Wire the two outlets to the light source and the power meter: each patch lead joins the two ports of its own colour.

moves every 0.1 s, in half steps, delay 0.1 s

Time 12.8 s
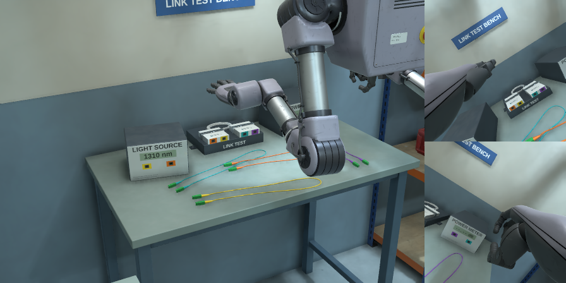C524 R624642687465584541461447576008t516530609i522564609m505543575r489540566l473538560e677631575 L511642636493585553531552421029t555396574i530357597m505347602r480355598l456380588e559631522

R499518488494492498500
R497538476488480493500
R496556468481464489500
R494568462473450484500
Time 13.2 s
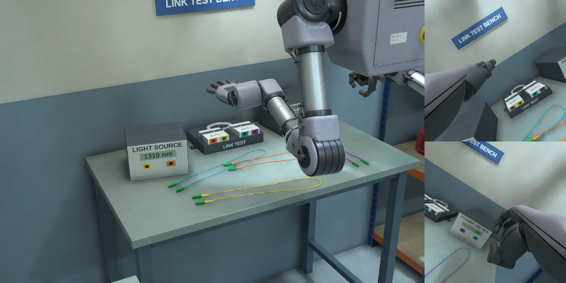C524 R623648683464588532451453574008t516530609i522564609m505543575r489540566l473538560e682630576 L510642636493585553531552420029t555396574i530357597m505347602r480355598l456379587e559631522

R494568462471446482500 Ll500500499
R494564464469444482500
R494560464467442482500
R494558468467442480500 Ll499497496
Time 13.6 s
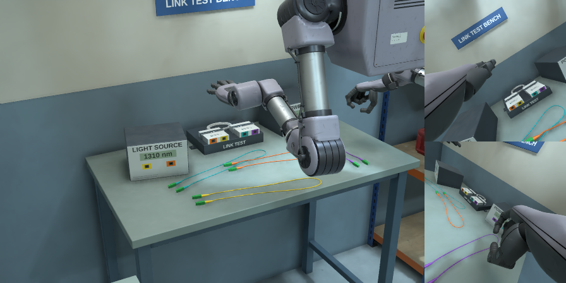C524 R622663674471596498420476555008t516530609i522564609m505543575r489540566l473538560e698627591 L511642636493585553531552420029t555396574i530357597m505347602r480355598l456381589e559631522

R492560465467442480500
R490562465467442482500
R492566463469442482500
R492570463469444482500
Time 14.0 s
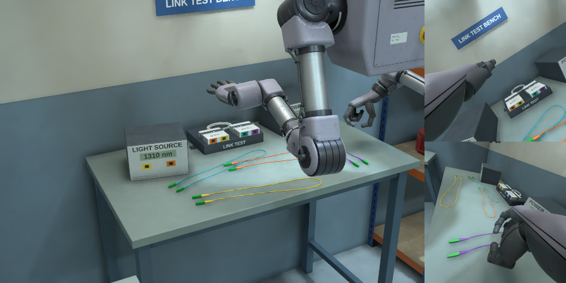C524 R622676665492594467402498519008t516530609i522564609m505543575r489540566l473538560e688634605 L511642636493585553531552421029t555396574i530357597m505347602r480355598l456380588e560631522

R490570463473454484500
R492566467479464487500
R495552478488478493500
R497534490
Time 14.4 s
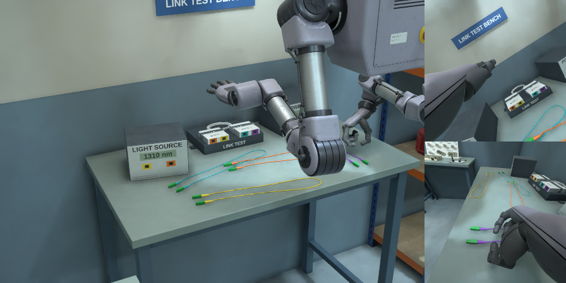C524 R621691657513587452401509488008t516530609i522564609m505543575r489540566l473538560e665640610 L510642636492585553531552421029t555396574i530357597m505347602r480355598l456380588e560631522

R500516498
hold
R500500500
hold
R500500496
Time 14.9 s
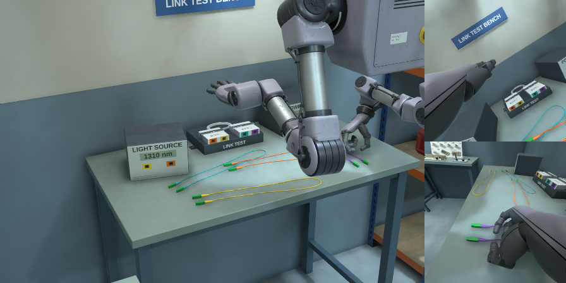C524 R621694657514587452401509487008t516530609i522564609m505543575r489540566l473538560e662640610 L511642636493585553531552421029t555396574i530357597m505347602r480355598l456380588e559631522

R505504482500500498500
R510510467
R513514455
R515518453500498500500
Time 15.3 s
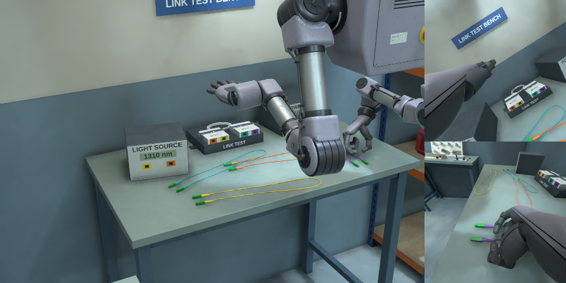C524 R622695653515586452401510487008t516530609i522564609m505543575r489540566l473538560e663640607 L511642636493585553531552420029t555396574i530357597m505347602r480355598l456380588e559631522

R510522471
R503524490
R498518500
R498512500
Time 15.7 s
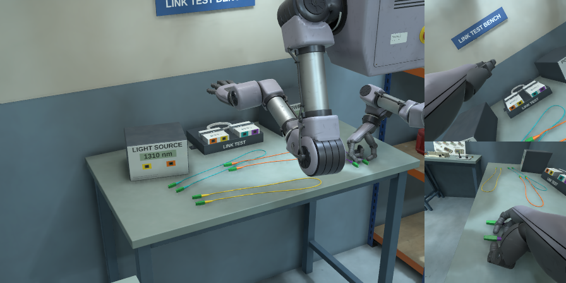C524 R624699646516586452402510486008t516530609i522564609m505543575r489540566l473538560e664640601 L511642636493585553531552420029t555396574i530357597m505347602r480355598l456380588e559631522

R500510500
R500510500t498500501
Ri500501502
Rt497500501
Rt498501501i500500502
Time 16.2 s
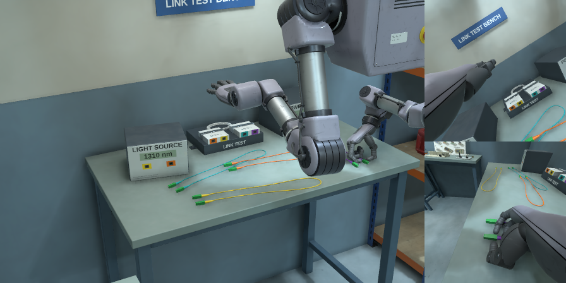C524 R624700646515587452402509485009t517529608i522563608m505543575r489540566l473538560e664640601 L511643636493585553531552420029t555396574i530357597m505347602r480355598l456380588e559631522

R498506498i500500501
R496502498t499505499i500497499m500500498r500500498l500500498
R496502498t500509497i500493497m500500497r500500497
Rt500510497i499492497m500500497r500500497l500500497
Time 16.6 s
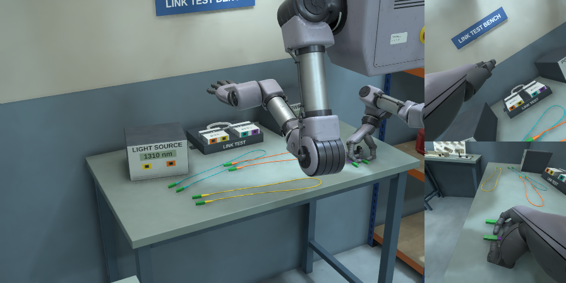C524 R624700646515587452401510486005t516532607i522561608m505544573r489540565l473538559e664640601 L511643636493585553531552420029t555396574i530357597m505347602r480355598l456380588e559631522

Rt500507498m500500497r500500497
Rm500500497r500500497l500500498
Rt500501500i500499500m500500497r500500497l500500498
Rt500501501i500499501m500500497r500500497l500500498
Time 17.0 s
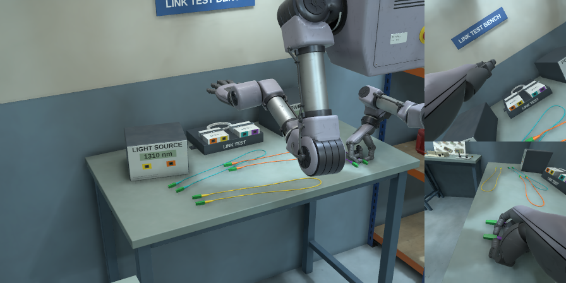C524 R624700646515587452402510486000t516537606i522557607m505544569r489540561l473538556e663640601 L511642636493585553531552421029t555396574i530357597m505347602r480355598l456379588e559631522

Ri500498500m500500497r500501497l500500498
Rt500502500i500497500m500500497l500501498
R500500498t500504499i500496499m500500497r500501498l500501498 Ll500500499
Rt500505499i499495498r500501499l500501498
